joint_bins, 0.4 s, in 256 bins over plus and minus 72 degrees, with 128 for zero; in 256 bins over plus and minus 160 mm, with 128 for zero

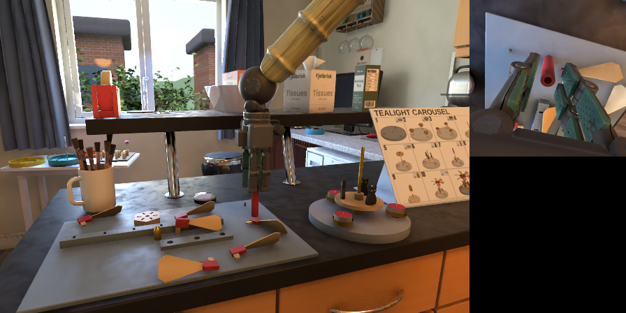R joints 134 27 15 101 135 44 144, 763 -317 97, 1 0 -100, -89 46 -1, 32. Torso joints 712. Base. Camera 293 205 311, 70 -68 -21, -69 -72 0

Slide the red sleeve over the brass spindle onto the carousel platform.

126 128 128 128 127 126 129 72 128 128 128 128
